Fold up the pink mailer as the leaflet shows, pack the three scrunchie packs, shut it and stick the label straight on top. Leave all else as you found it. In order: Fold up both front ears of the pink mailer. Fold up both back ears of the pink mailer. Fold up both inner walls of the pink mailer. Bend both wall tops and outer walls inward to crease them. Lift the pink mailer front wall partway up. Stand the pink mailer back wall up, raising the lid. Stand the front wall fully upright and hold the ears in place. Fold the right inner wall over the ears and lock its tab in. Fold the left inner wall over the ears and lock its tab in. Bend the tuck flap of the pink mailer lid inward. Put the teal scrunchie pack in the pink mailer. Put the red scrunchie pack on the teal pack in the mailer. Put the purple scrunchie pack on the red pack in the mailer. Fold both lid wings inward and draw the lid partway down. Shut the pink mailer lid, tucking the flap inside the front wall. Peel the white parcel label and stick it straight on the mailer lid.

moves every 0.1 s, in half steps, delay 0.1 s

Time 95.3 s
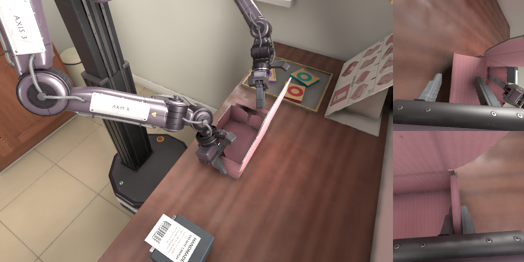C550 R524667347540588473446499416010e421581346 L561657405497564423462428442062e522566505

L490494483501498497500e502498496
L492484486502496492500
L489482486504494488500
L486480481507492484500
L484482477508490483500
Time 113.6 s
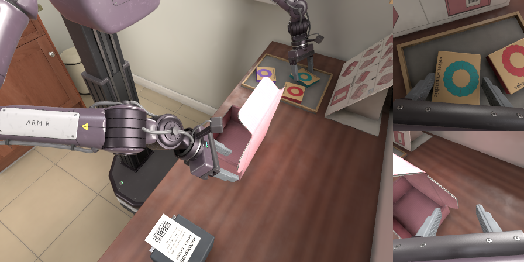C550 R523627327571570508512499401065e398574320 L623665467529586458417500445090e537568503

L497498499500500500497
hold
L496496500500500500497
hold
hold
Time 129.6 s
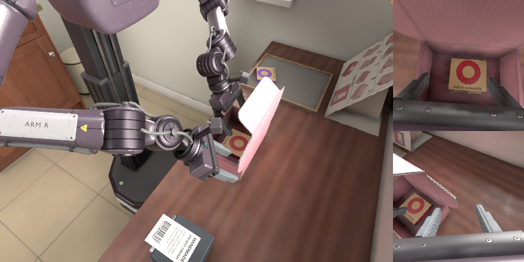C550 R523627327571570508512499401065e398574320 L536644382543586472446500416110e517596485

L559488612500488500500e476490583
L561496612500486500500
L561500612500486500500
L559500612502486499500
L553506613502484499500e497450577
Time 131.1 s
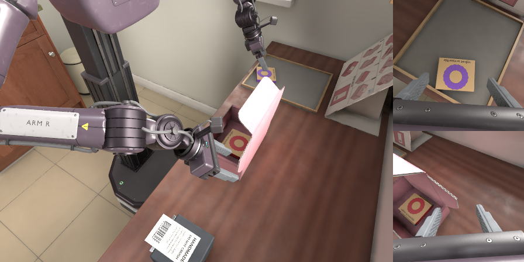C550 R523627327571570508512499401065e398574320 L576649472551586492485500401110e511552540

hold
hold
hold
L497498502
L494498501
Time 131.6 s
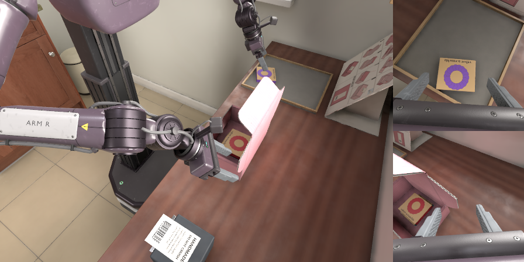C550 R523627327571570508512499401065e398574320 L576649472551586493486500401110e511552540

hold
hold
hold
L505518501
L511538503
L511546503
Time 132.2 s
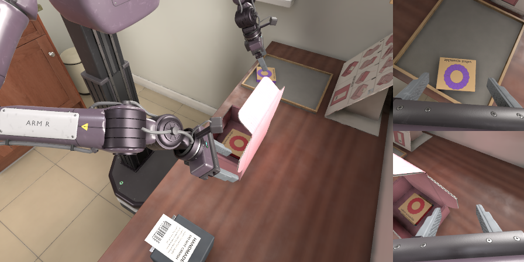C550 R523627327571570508512499401065e398574320 L577650472551586493485500401110e511554540

L511544503
L507540500
L503534501
L498526501
L498518501
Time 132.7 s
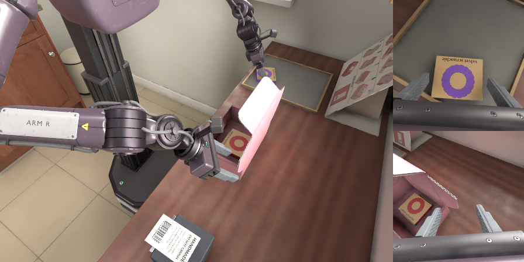C550 R523627327571570508512499401065e398574320 L580662472551586493486500401110e507566537

L498508501
hold
hold
L498498501500502500497
hold
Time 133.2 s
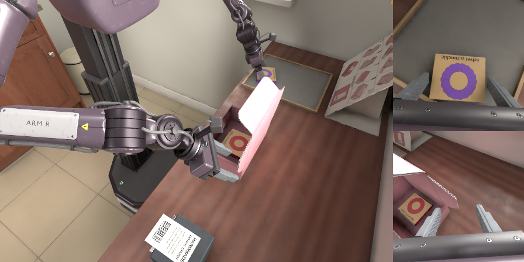C550 R523627327571570508512499401065e398574320 L579665472551586493486500401110e506568536

hold
hold
hold
L497498499499500498497
hold
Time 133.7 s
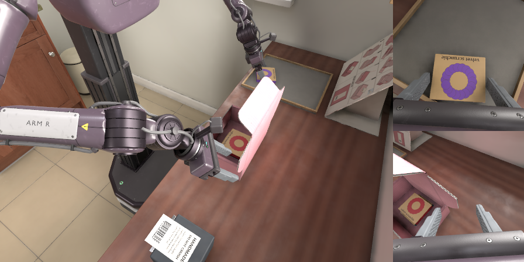C550 R523627327571570508512499401065e398574320 L580665473551586492485500401104e506567536

L498498501500500500497
hold
L500498500500498500497
hold
hold
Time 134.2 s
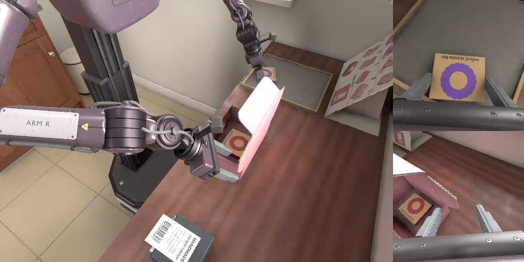C550 R523627327571570508512499401065e398574320 L580665472551586492485500401100e506567536

L498496501500500500497
L497486499
L497474499
L498456501
L497448502
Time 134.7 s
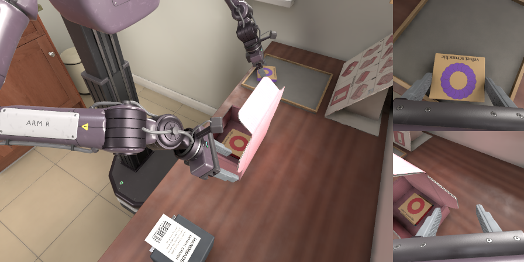C550 R523627327571570508512499401065e398574320 L580662472551586493485500401099e507566537

L497464499
hold
hold
hold
hold
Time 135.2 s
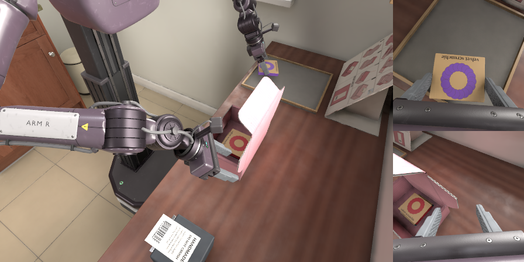C550 R523627327571570508512499401065e398574320 L579655472551586493485500401099e508560538

hold
L498498501
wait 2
L482474459500508500500e509504495
L466452418500516500500
L457456399502518499500
L453472395500520500500
L453480393500520500500
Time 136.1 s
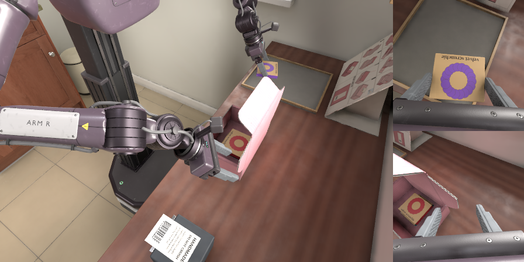C550 R523627327571570508512499401065e398574320 L574648458550586488476501403099e509565536

L453484393500518500500
L452486391500520500500
L453488393500520500500
L453488393497518499500e508554429
L452488394497516499500e511546425
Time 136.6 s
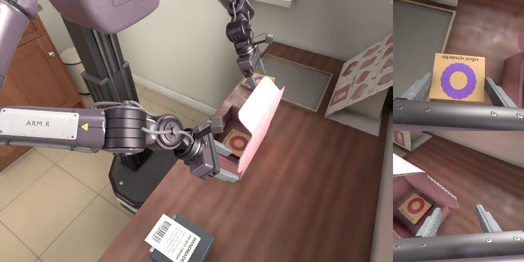C550 R523627327571570508512499401065e398574320 L561644427547586479458501409099e509584521

L448492396500512500500e509544419
L445496398500510500500e510536417
L442498402e513528417
L442502402498504501500e517520417
L446510404498504501500
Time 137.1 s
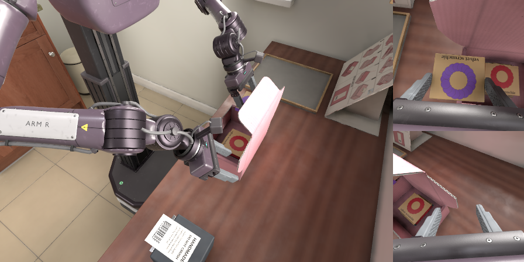C550 R523627327571570508512499401065e398574320 L547642398544586474449501414099e512595499

L452524410500504500500
L461548421
L475564436
L489554467
L496532493
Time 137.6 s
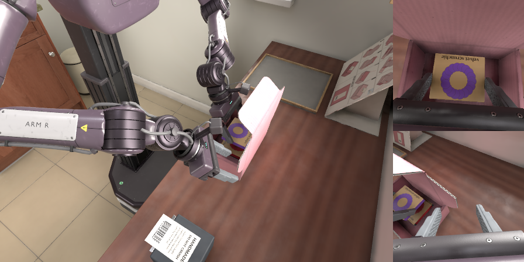C550 R523627327571570508512499401065e398574320 L535654372544586474447501416099e519595475

L499518505
L500510504498500501512
L502506503
L499504503
hold
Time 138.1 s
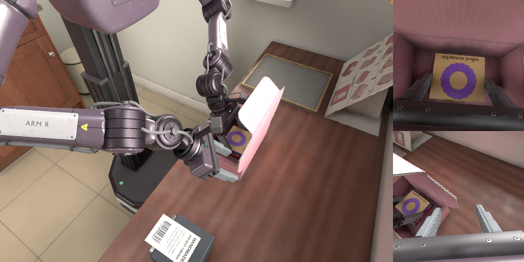C550 R523627327571570508512499401065e398574320 L535658372543586473447500415099e520595475

L499500503
hold
hold
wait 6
L494454518499504498500
L490412537496508498497
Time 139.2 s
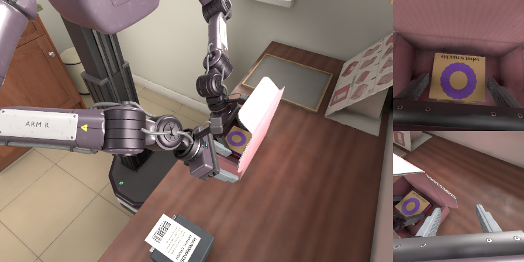C550 R523627327571570508512499401065e398574320 L535658372543586473446500416110e520595475

L497410560495514496500e490500572
L510424578494520494500e492490591
L525434590492526495500e496474608
L536442593491532494500e505450616
L550450589490536492497
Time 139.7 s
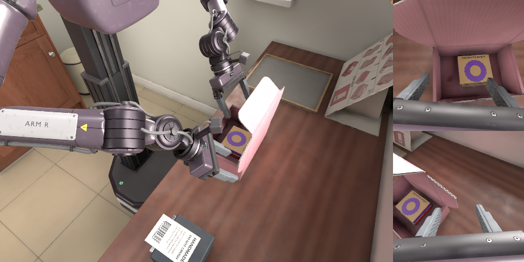C550 R523627327571570508512499401065e398574320 L538634394540581457429498430107e518589505

L560456583490538492500
L564464571490538492497
L568476554490536492500
L575502520491530494497
L579528484492524495500
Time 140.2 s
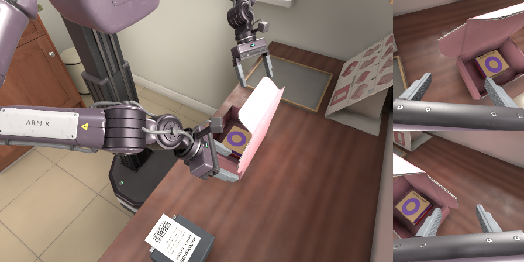C550 R523627327571570508512499401065e398574320 L555627410529575440410499456098e521567526

L581548460492520495497
L577552453495516496500
L545532470496510498497
L511508491
L495498503502500499497
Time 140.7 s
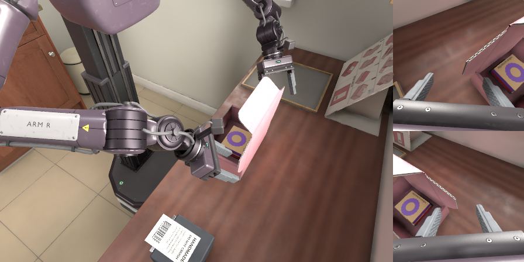C550 R523627327571570508512499401065e398574320 L574637401521571432405500470092e525575515

hold
L497498502500498500497
hold
L500500500500500500497
hold
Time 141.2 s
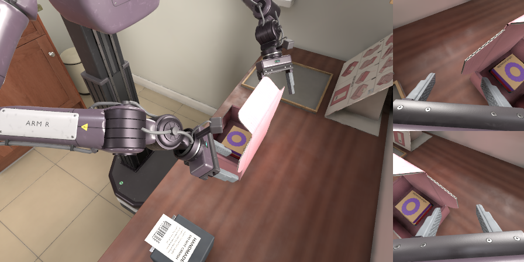C550 R523627327571570508512499401065e398574320 L573637401521571433405500470083e525575515

L497498502500500500497
hold
R498488501e504492500 L498488501500500500497e505488497
R498472501e504476500 L498472501e505472497
R498458501e504464500 L500458500500500500497e502462496
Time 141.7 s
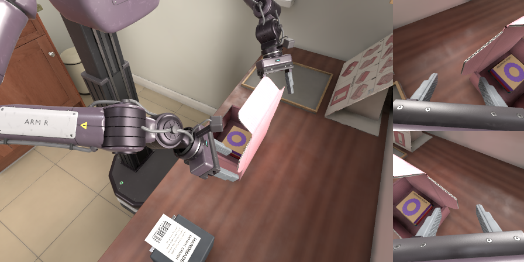C550 R523624327571570508512499401065e398571320 L573634401521571433405500470077e525572515

R497454502e504460500 L498454501e502460496
R497456502e504462500 L498456501500500500497e501462497
R498466501e504466502 L499466503e500464496
R498484501e504482502 L499484503500500500497e500480496
L498496501
